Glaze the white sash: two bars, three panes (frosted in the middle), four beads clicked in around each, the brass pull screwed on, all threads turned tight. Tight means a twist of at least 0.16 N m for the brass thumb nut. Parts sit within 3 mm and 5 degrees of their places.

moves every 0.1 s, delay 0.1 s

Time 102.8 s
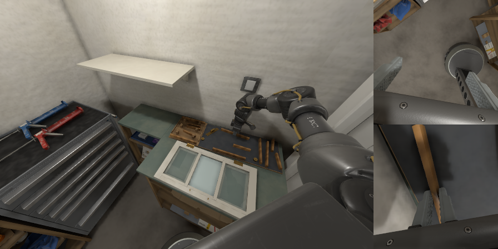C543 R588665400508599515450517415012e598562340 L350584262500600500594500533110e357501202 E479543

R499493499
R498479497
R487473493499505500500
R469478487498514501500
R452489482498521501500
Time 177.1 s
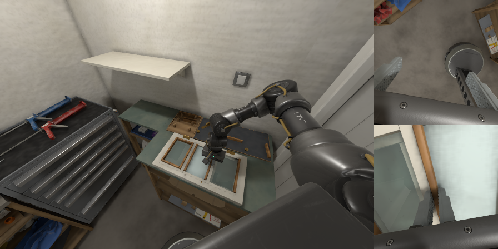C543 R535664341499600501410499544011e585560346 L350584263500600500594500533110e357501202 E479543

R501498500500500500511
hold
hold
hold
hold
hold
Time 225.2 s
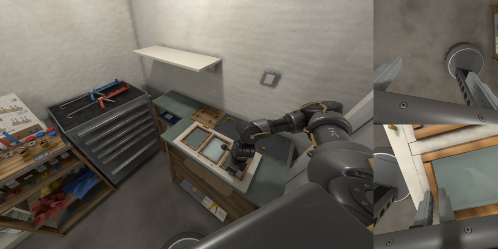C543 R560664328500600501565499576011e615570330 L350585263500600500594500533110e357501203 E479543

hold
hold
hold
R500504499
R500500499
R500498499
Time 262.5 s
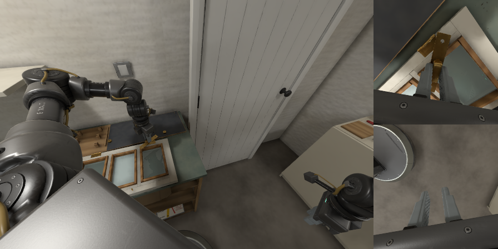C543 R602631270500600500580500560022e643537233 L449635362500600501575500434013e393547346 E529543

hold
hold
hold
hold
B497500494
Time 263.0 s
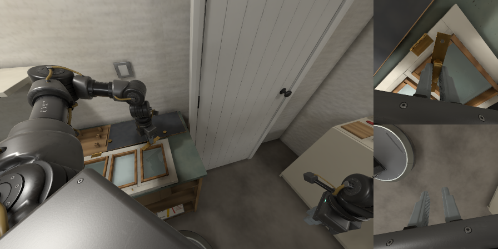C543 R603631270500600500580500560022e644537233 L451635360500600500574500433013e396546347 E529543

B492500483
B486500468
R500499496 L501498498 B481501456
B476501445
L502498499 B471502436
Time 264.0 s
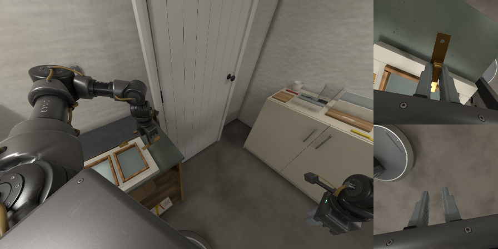C543 R603631270500600500580500560022e644537233 L452635360500600500574500433013e397545348 E529543

B468502429
B471502437
B475502445
B479501455
R499500501 L499500500 B485501468
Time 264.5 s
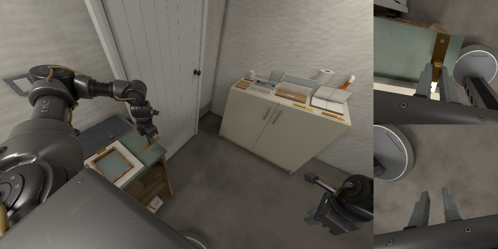C543 R603631270500600500580500560022e644537237 L452635361500600500574500433013e395546347 E529543

B491501480
R499500502 L498500501
L498501502 B500501505
B500501516
B500501528
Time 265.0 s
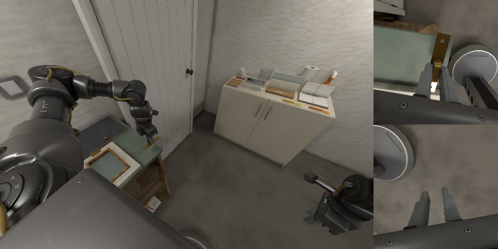C543 R602631270500600500580500560022e643537232 L451635360500600500574500433013e397546348 E529543

R498499500 B500501538
L498499498 B500501548
B500501556
R500500501 B500501565
B500501571
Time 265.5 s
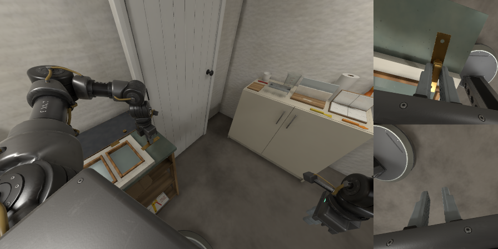C543 R602631270500600500580500560022e644537230 L451635360500600500574500433013e399546349 E529543

L499499500 B499501575
L499499499 B499501580
L499499499 B500501584
R499499500 B500501584
B499501583
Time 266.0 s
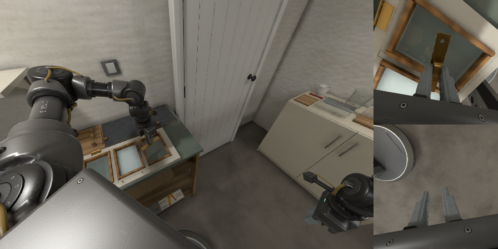C543 R602631271500600500580500560022e644537229 L450635360500600500574500433013e400546350 E529543

B499501582
B500501580
B500501573
B499501569
B499501561
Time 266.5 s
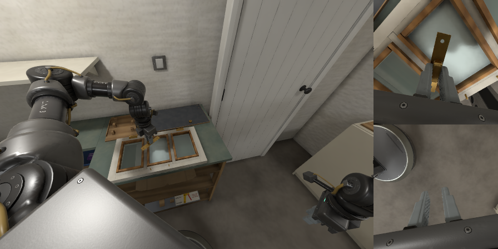C543 R602631271500600500580500560022e643537234 L450635360500600500574500433013e396546347 E529543

R501500499 L501499499 B499501554
B499501543
B499501535
R501500499 L502499500 B499501524
B499501513
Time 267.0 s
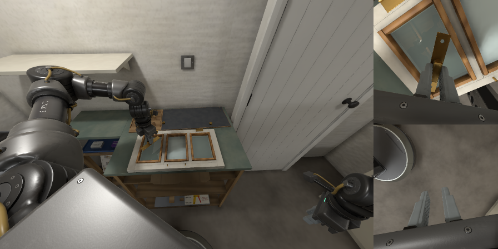C543 R602631271500600500580500560022e644537232 L451635360500600500574500433013e397546348 E529543

R501500498 L502499500
hold
hold
hold
hold
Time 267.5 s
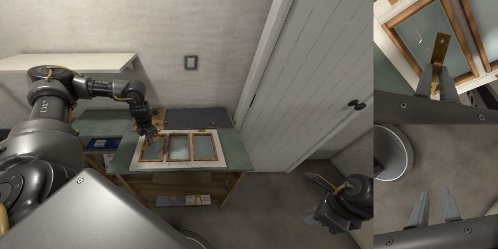C543 R602631270500600500580500560022e643537234 L451635360500600500574500433013e396546347 E529543

L507500495500505500500 B500500500
L517501488500510500500
L528501480500517500500
L536502475500521500500
L540502473500524500500
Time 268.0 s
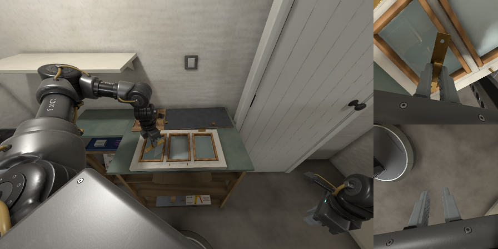C543 R603631270500600500580500560022e644537233 L458636355500600500562500422013e401546350 E529543

L541503471500525500500e546496518
L541502471499525500500
L541502471499525499500
L540502472500525499500
L537502473500523500500
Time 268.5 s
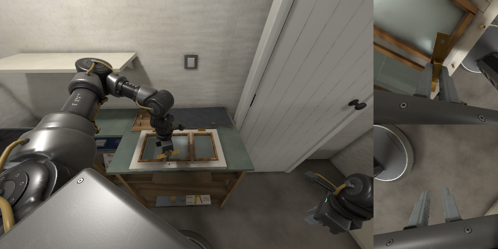C543 R602631270500600500580500560022e643537233 L478636340500600500524500403013e423544358 E529543

L530501479500518500500
L521501485499513500500
L511501492500507499500
hold
hold
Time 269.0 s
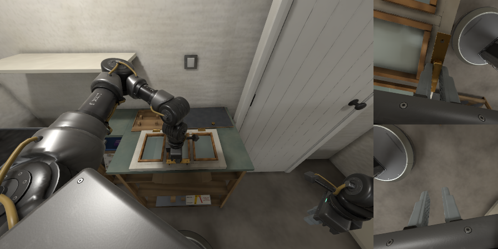C543 R602631270500600500580500560022e643537233 L489637332500600500500500400013e441545360 E529543

L499499500500500500500
L500499500
L500503500500500501500
L500510500499500503500
L499514499e509507501
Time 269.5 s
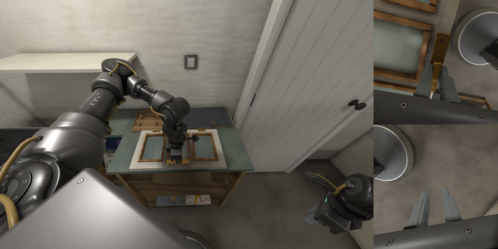C543 R602631270500600500580500560022e643537233 L489638332500600500500500400013e441545360 E529543

L499512499
L499509500
L500508499
L500507500
L500506500
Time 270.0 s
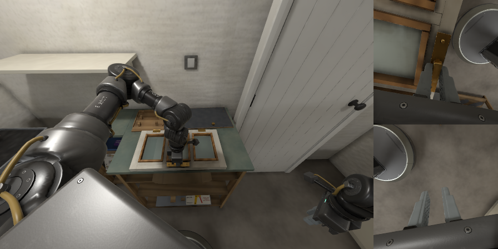C543 R602631270500600500580500560022e644537233 L489645332498600499500499400013e444550361 E529543

L500504500
hold
hold
L500500500500500501521
hold
hold
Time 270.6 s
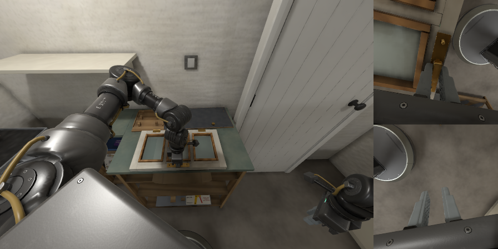C543 R602631270500600500580500560022e644537234 L489646332498600499500499400013e444551361 E529543

hold
L499498500
L498487503
L497476509e491474498
L492477528e480469496
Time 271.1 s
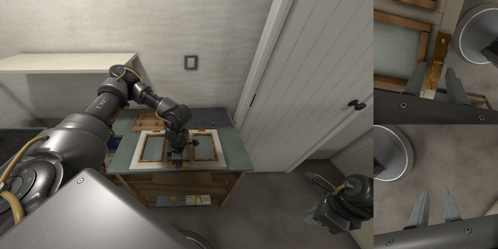C543 R602631270500600500580500560022e643537233 L489643333497600499500499400034e443547360 E529543

L485485548e468478495
L481494562500500499500e462492495
L479500567e466499496
L479503567e477503497
L479503567e486507498
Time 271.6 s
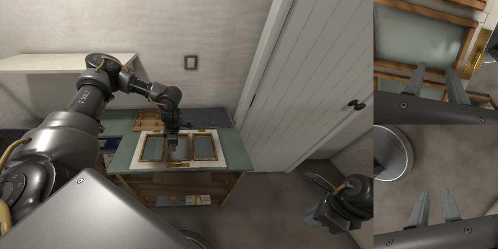C543 R603632270500600500580500560022e644537233 L482638358498600499500499400034e428542358 E529543

L480503566501500500500e492507499
L480502566e501507501
L480502566501500499500e508503502
L480503566
L480504567
